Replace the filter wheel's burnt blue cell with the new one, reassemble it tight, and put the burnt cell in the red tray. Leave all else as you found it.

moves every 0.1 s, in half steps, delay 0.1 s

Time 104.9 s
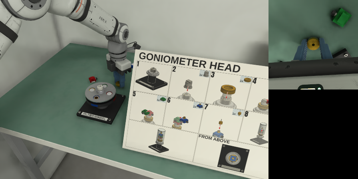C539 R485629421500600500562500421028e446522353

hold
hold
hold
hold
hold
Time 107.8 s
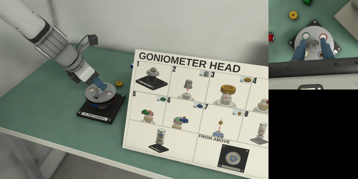C539 R472606390544584532559500419034e421486317

R500500500
hold
R500498500500500500466
hold
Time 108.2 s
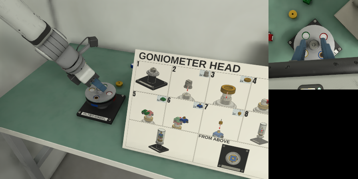C539 R472607390544584532559500419034e422486317

hold
hold
hold
hold
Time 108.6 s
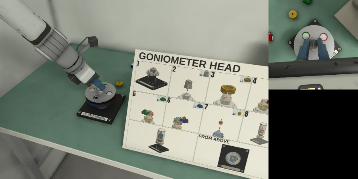C539 R472607390544584532559500419019e422486317

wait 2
R500486500
R498472500
R492464506502498500500
R483468515500494500500
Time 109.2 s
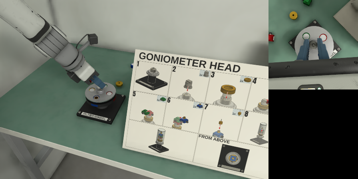C539 R472604390544584532559500419019e421485315

R460484536500488500500
R443504553500484500500
R432524564500480502500
R426538566500478502500
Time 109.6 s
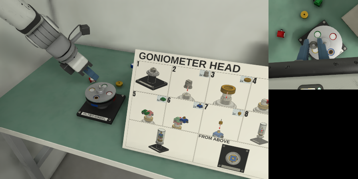C539 R464601397541584535565500424019e418485315

R428548564502480500500
R433558558502482500500
R443570549500484500500
R456578540500488502500
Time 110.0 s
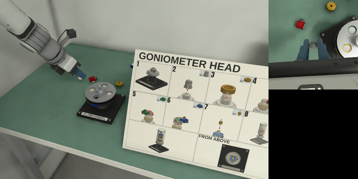C539 R449611410535584541576500435019e415490328

R473570525502492502500
R485554511
R494536502
R500522500500500500500
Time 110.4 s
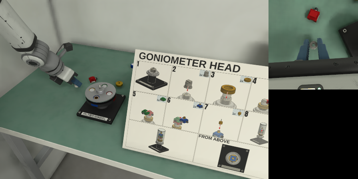C539 R442626416532584543580500440019e415498341

R502510500
hold
hold
R500502500500500500514
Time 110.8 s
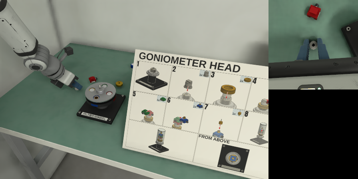C539 R442629416532584543580500440019e415500343

hold
hold
hold
hold
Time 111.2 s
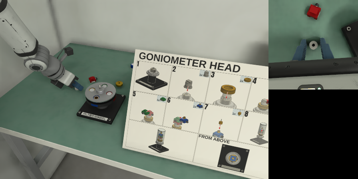C539 R442629416532584543580500440033e415500344

hold
R500484500500500500511
R502468498500502500500
R508448492500506500500
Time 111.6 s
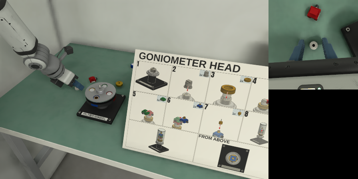C539 R442627416532584543580500439044e415499343

R517432485498510500500
R530424474498514500500
R542426462500518500500
R555436451500522502500
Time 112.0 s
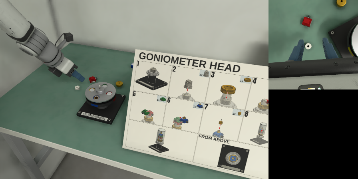C539 R447612412536584540574500433044e415492332

R561446445498524502500
R565454442498526500500
R567464440498528500500
R565476442498526500500
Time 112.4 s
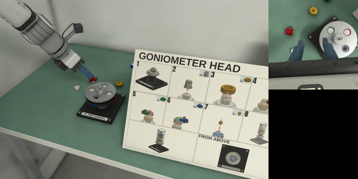C539 R460601400542585532560501420044e416486319

R557488447498524500500
R540500462500518500500
R525508477500512500500
R513508489
